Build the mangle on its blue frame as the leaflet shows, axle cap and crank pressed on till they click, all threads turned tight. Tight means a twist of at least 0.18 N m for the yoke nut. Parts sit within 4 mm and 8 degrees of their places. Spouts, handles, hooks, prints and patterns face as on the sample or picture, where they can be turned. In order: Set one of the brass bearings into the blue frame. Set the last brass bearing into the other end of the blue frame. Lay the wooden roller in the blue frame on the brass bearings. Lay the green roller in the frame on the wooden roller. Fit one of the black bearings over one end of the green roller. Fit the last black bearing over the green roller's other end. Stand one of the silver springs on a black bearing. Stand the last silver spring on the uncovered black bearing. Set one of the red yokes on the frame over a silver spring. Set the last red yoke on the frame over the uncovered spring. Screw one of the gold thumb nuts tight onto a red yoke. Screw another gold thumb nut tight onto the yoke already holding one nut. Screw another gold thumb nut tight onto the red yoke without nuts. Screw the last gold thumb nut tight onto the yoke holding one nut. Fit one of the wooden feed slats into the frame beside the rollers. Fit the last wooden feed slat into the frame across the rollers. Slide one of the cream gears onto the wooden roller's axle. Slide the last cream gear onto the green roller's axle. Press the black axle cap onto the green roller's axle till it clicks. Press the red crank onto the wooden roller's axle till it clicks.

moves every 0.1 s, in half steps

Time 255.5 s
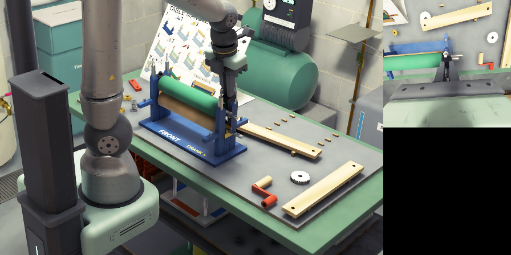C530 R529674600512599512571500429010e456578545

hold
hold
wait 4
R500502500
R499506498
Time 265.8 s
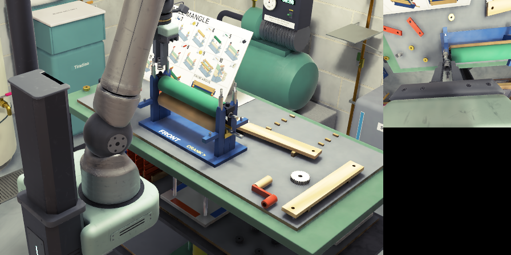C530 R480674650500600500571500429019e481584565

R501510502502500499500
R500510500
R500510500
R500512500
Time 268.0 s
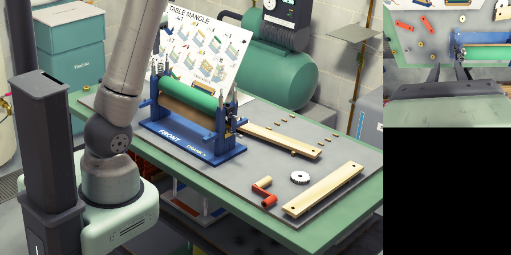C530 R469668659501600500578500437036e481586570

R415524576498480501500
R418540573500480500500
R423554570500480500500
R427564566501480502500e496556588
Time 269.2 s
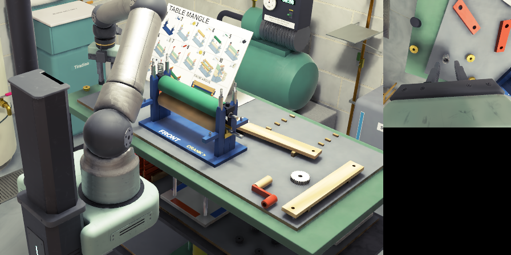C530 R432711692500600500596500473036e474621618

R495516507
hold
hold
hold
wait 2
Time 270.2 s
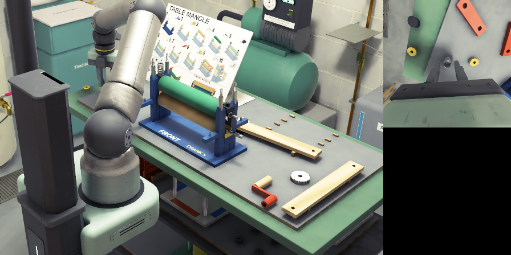C530 R431717693500600500596500474036e473624620

R503528500
R500516500
R500504500
hold
hold
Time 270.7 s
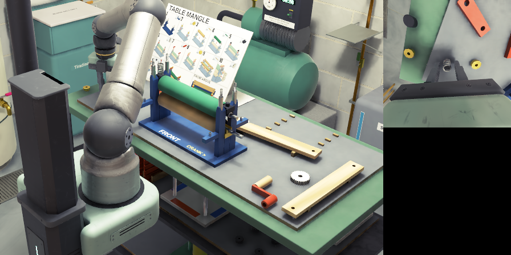C530 R431720693500600500596500474036e473625621

hold
R500500500500498500464
hold
hold
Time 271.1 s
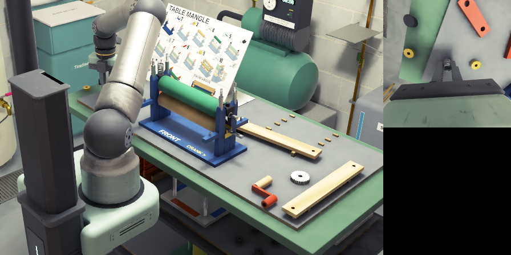C530 R432720693500600500597500475019e473625621

hold
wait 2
R503478497500502500500e509494492
R511454494500504500500
R531432488500510500500
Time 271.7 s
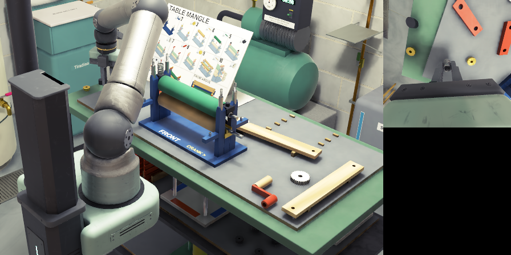C530 R433713692500600500596500472019e475623619

R547418478500516500500
R557410472500520500500
R563408470498522501500
R566410467498522501500
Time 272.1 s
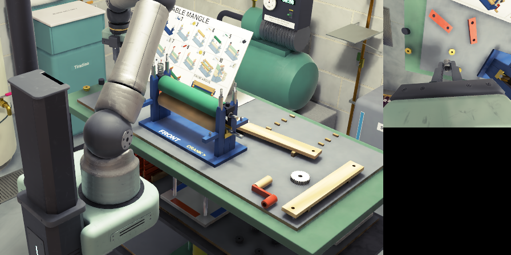C530 R447693686500600500590500457019e480610608

R567412465500520500500e525450439
R566414460500520500500e524454437
R569420458498520501500
R572424455499520498500
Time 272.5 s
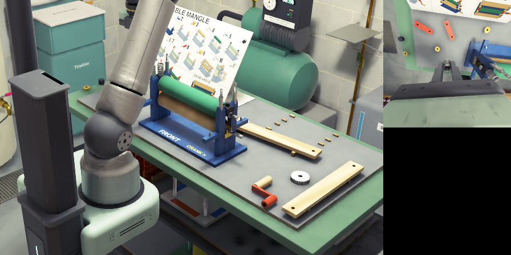C530 R462674677500600500583500444019e485599593

R574426451499520498500
R576432447500522500500
R579440442500522500500
R580448436498520501500
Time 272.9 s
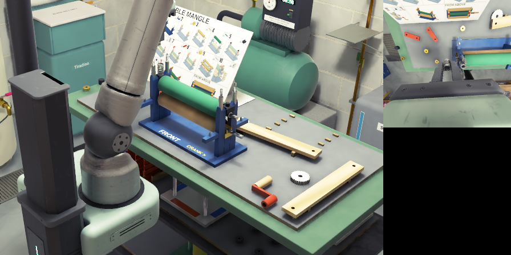C530 R479660665500600501572501431019e485590577

R580458431498520501500e493470431
R581468425499520498500e486472432
R580478421499520498500
R577490418500522500500
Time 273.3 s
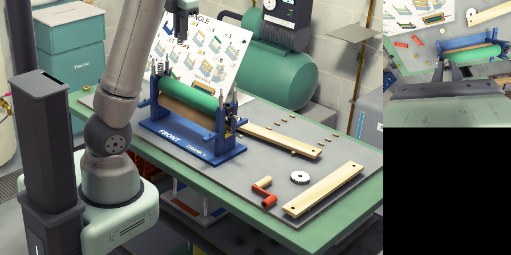C530 R497654648500600501561500421019e481583561

R575502414500522500500
R572514411497520500500
R567524411497520500500
R564532410500520500500
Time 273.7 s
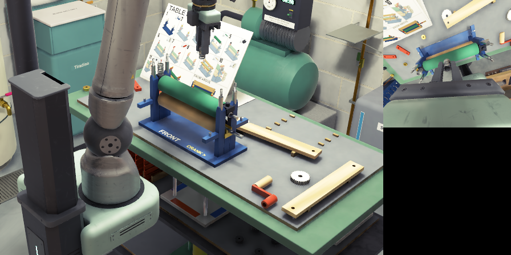C530 R513658628500600500547500412019e472580551

R558538410500520500500
R555546412499520498500
R551550416499520498500
R541546423500518500500
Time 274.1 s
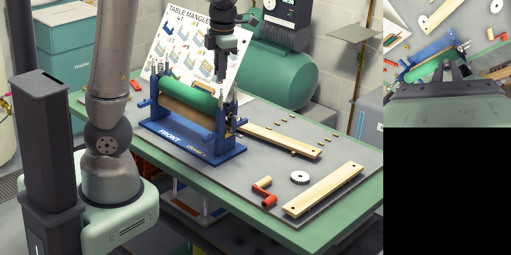C530 R524667611500600500535500406019e466578547

R531542437500516500500
R523532456500510500500
R514518473499506498500
R506508485
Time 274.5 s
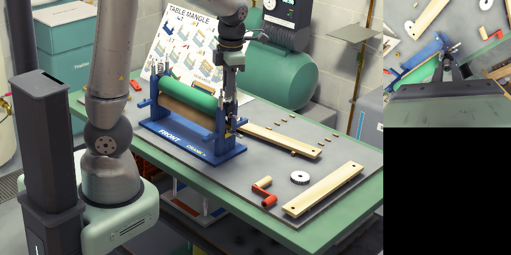C530 R529674600500600500526500403019e467578546

R500502497500502500500
hold
hold
R500500500
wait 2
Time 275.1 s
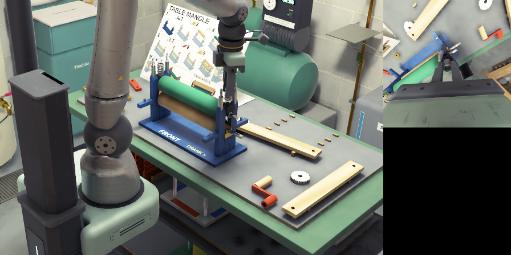C530 R529674600500600500525500403019e467578546

R500502500
R500506500
R500510500502498499500
R500510500
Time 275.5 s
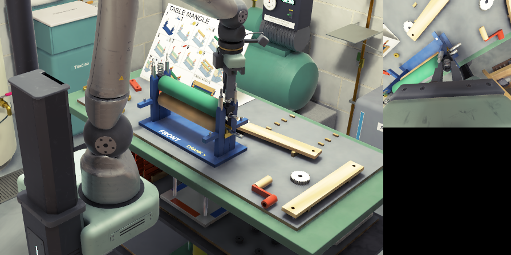C530 R529676600501600501526501404019e467578546

R500510500500500500500
R500512500
R500512500
R500510500
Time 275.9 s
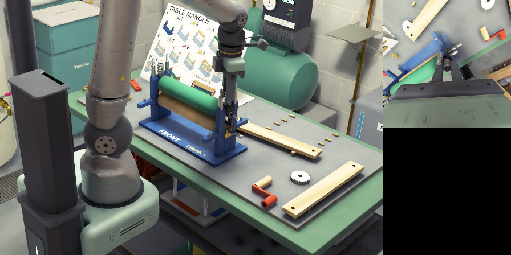C530 R529678600500600501526501403019e468579546

R500510500
R500508500
hold
hold
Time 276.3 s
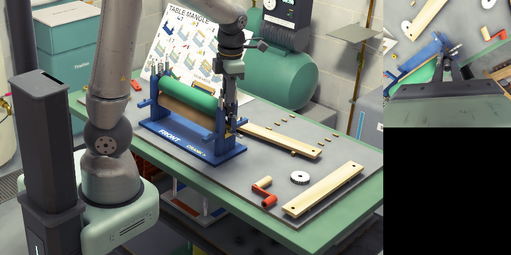C530 R529679600500600501526500403019e469579546

R500502500500500500510
hold
hold
hold
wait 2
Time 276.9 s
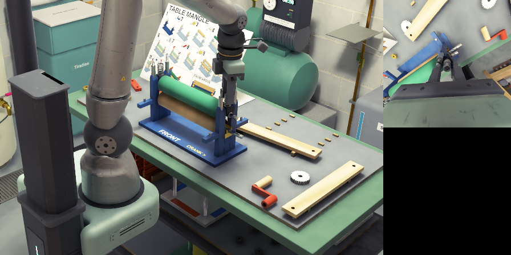C530 R529679600500600501526500403029e469579547

R500482500500500500511
R498464504500498500500
R492454525500490500500
R481454553500482500500
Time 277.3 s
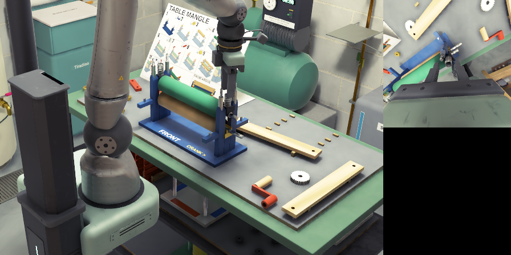C530 R528673602500600501529500404040e466578547

R470466581500472500500
R461482598500466500500
R460492607500464500500e560514521
R458496608500466500500
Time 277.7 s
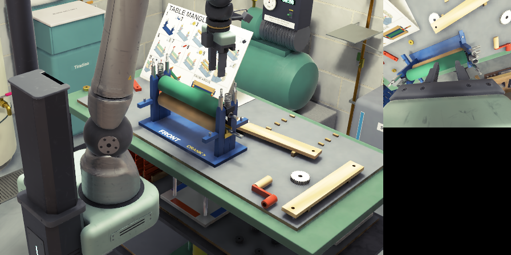C530 R520668623501600500551500414040e474580550

R457500606500466500500
R453504607500464500500
R453508607500464500500
R453512604501464502500
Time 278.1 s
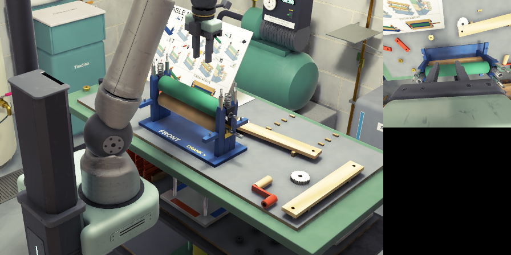C530 R510668646500600500573499431040e488586562

R450514604501464502500
R450516601502466499500
R449520602502466499500e528552586
R448524601500464500500
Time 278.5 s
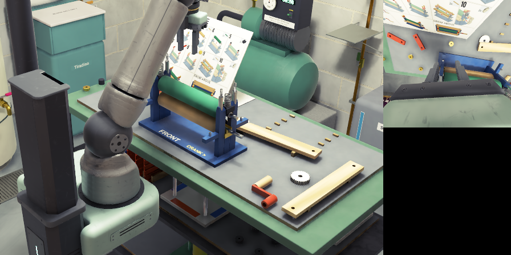C530 R499672669500600500588500453040e496597580

R447528597500464500500
R443530595502466499500
R443536592503466500500
R440544589501464502500
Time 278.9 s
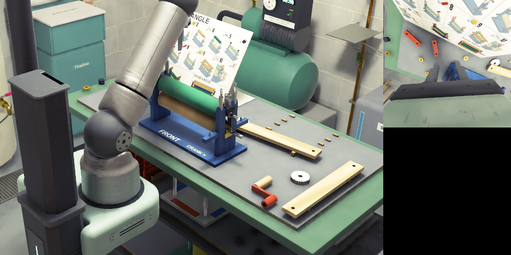C530 R486679691500600500598500479040e494610601

R438550583500464500500
R434554578502464499500e462576577
R433564567502466499500
R433574557500466500500
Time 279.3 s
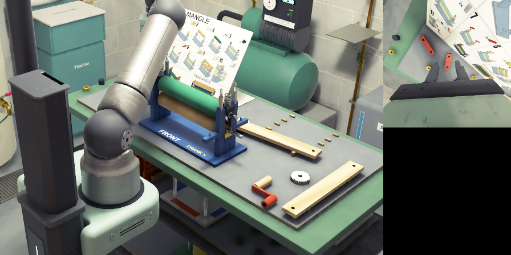C530 R472691707500600500600500506040e485627618

R432580539500464500500
R436584523503466500500
R447578507503470500500
R456568497500476500500
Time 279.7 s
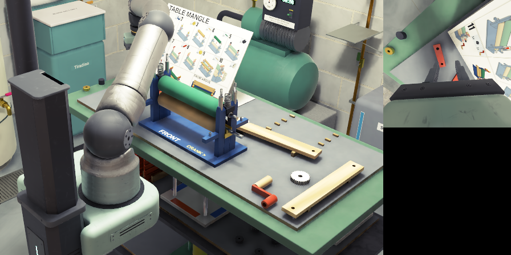C530 R459707713500600500596500529040e478638626

R469550494500482500500
R482532494500488500500
R493514495
R497504497
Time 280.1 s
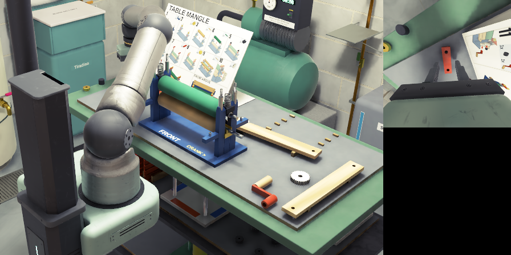C530 R453717712500600499591500541040e477640627

R500498500501500502500
hold
R500500500
hold
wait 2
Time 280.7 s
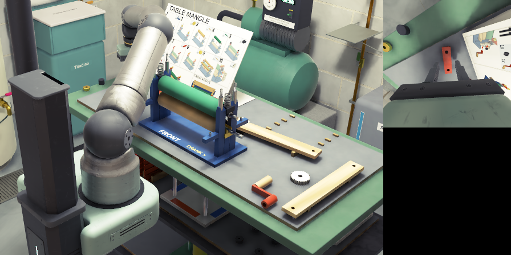C530 R453717712500600500591500541040e478640627

R502514499e507510502
R502528499e508516504
R500530500
R498522501
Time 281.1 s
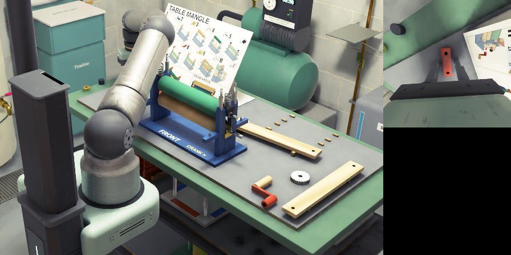C530 R453722712500600500591500541040e479642627

R500514500
hold
hold
hold
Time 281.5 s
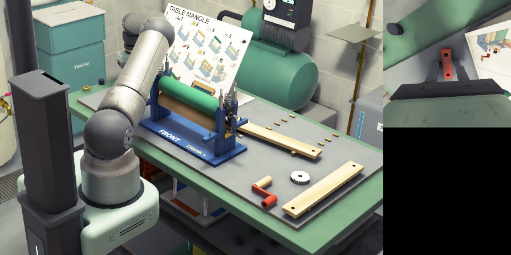C530 R453723712500600500591500541040e479643628

R500500500500500500460
hold
hold
hold
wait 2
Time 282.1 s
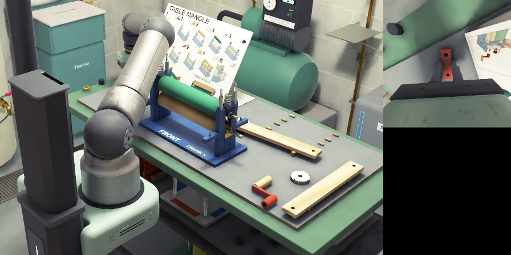C530 R453723712500600500591500541022e479643628

R499480498
R502456493500506500500
R509430483500518500500
R515410470500530500500
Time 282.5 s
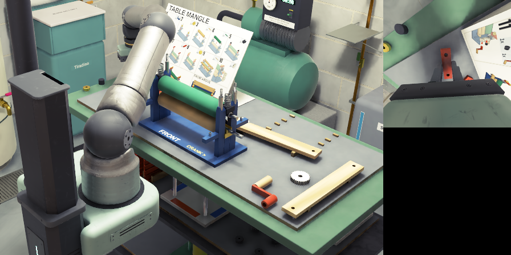C530 R454715710500600500594500535022e480637625

R516400459500536500500e522426457
R519400454500538500500
R524404450500540500500
R523406443498540501500
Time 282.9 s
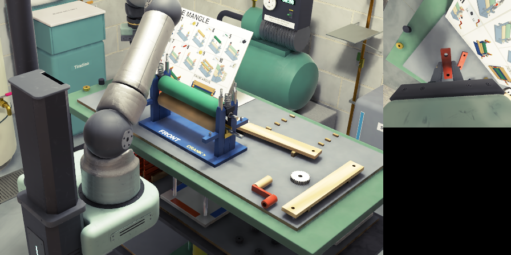C530 R458696701500600501599500510022e484620614

R525410439498538501500
R527416435497538500500
R529422428499538498500
R533428423500538500500e507434415
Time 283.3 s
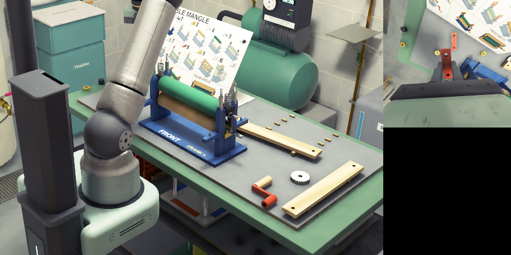C530 R464674685500600500597500477022e485603598

R536436417498540501500
R540446412498540501500
R537460406500538500500
R539474405500536500500
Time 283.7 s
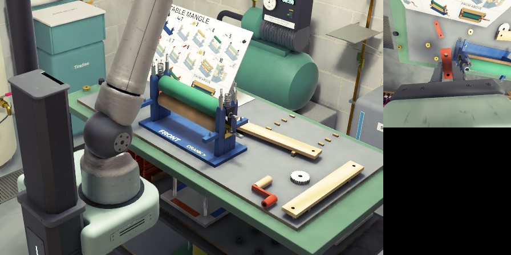C530 R473663666500600501586500449022e483589577

R536496417498534501500
R530514435498528501500
R519520457499520498500
R510516474499512498500
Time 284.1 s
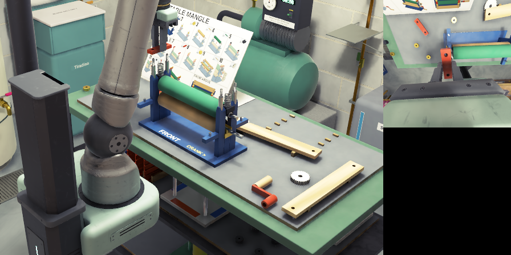C530 R479664651500600500573500431022e476583563

R506510488500506500500
hold
hold
hold
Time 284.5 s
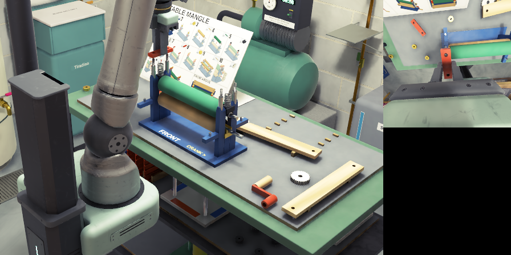C530 R480665649500600500571500429022e475582562

hold
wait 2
R500502500
R500506500
R500508500
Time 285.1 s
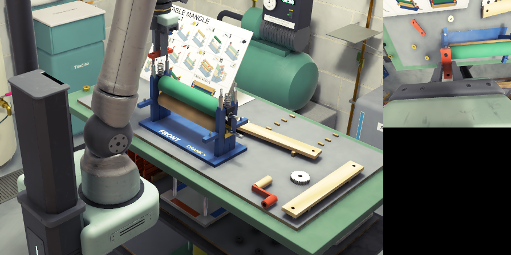C530 R480666649500600500571500429022e476582562

R500510500
R498510501
R498510501
R500510500
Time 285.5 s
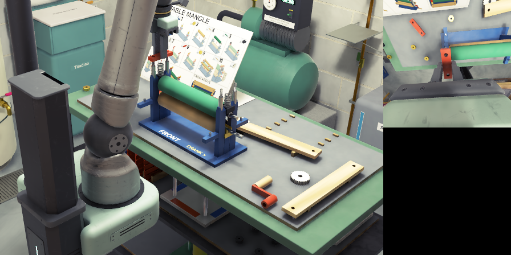C530 R480669650500600500571500429022e476583563

R500510500
R500512500
R500512500
R500510500
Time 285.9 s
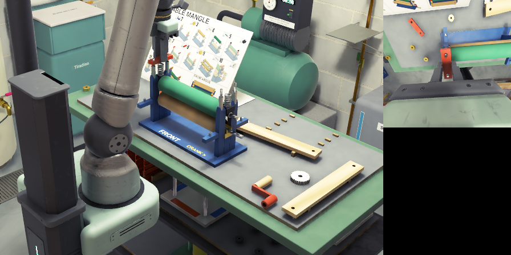C530 R480672650500600500571500429022e477583564

R500508500e508502501
R500510500e508502501
R500510500e504502502
Re503500500
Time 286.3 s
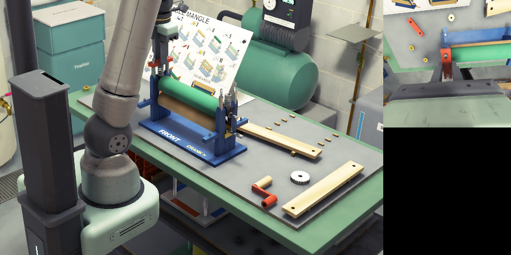C530 R480673650500600500571500429022e478584564

hold
R500500500
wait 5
R500500500500498500512
hold
hold
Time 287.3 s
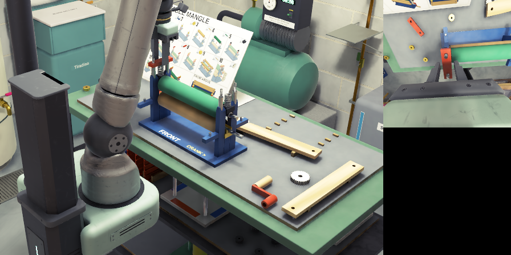C530 R480673650500600500571500430034e479584564

hold
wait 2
R500480503500500500506
R499460511500498500500
R493456546500490500500
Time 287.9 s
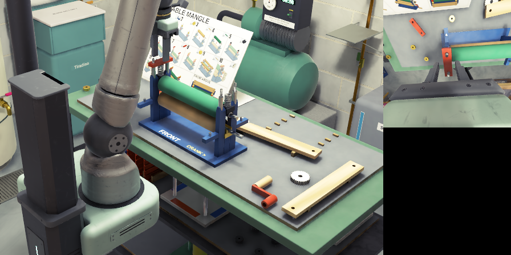C530 R480669651500600501572500431040e478583564

R488466584499480498500
R487500605499478498500
R485536607500478500500
R488566597500476500500
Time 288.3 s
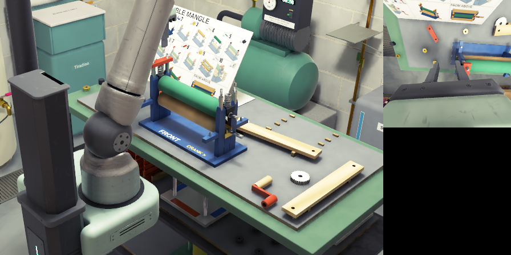C530 R477668671500600500582499443040e486593583

R489584586500476500500
R489598570503476500500
R492608557503476500500e518566565
R494614541500476500500e519564556
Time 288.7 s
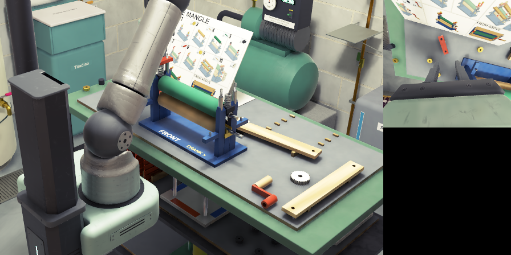C530 R474689687500600500591500459040e490608601

R495616529500478500500e518560547
R498604517503480500500
R499588508503482500500
R500562503500488500500
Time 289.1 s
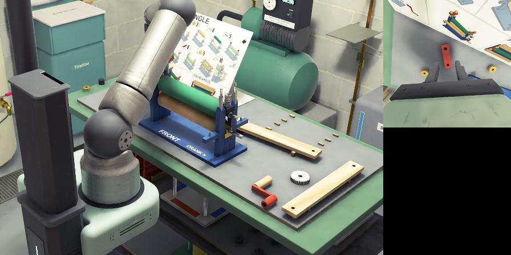C530 R474712692500600500596500473040e493620610

R500540503500492500500
R501520502
hold
hold
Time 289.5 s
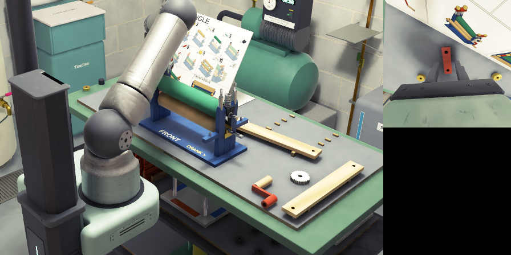C530 R474717692500600500597500477040e494623611

hold
R500500500
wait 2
R500514500
R500526500
R500530500
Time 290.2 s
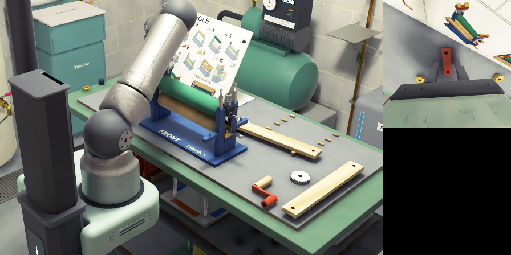C530 R474720692500600500597500477040e494624612

R499524498
R499514498
R500504500
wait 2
R500500500500500500460
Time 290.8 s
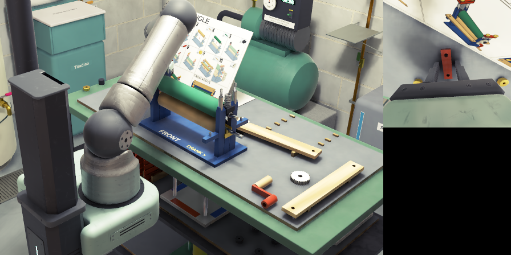C530 R474724692500600500597500477040e494625613

hold
hold
hold
hold
hold
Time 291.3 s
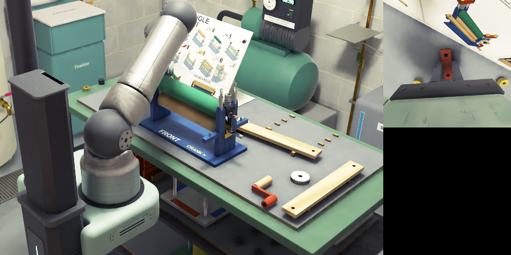C530 R474724692500600500597500477022e494625613

R506478498
R515454496500502500500
R536430487500508500500e515468468
R558416477500512500500e524458453
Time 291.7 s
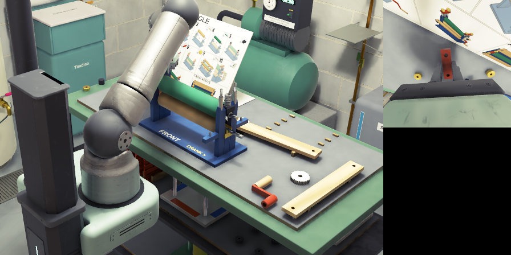C530 R479712690500600500596500473022e496621609

R569410465500514500500e522452444
R567410459500514500500
R567414452498514501500
R567414446498514501500
